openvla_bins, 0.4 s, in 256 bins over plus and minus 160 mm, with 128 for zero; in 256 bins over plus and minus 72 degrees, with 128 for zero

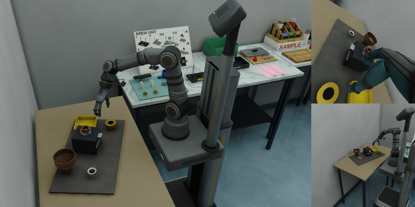R -263 33 1469, -3 80 59, -47 52 -72, 69, tips 13 -2 105, 21 80 105, 5 80 105. Base. Camera 1063, 3 -81 -59

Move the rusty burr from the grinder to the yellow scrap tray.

91 151 75 127 146 142 220 128 128 128 128 128 128 128 128 128 128 128 128
